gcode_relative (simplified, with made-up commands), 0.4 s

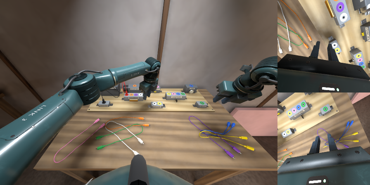R 436 -384 214, 41 -11 -91, -26 -97 0, 26. L 555 -50 138, 8 7 -99, 72 -69 1, 26. Base. Head 0 38. Camera 116 0 513, 79 0 -62, 0 -100 0

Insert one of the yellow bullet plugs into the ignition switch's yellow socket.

M100 (base) -2.1 -7.3 -0.4
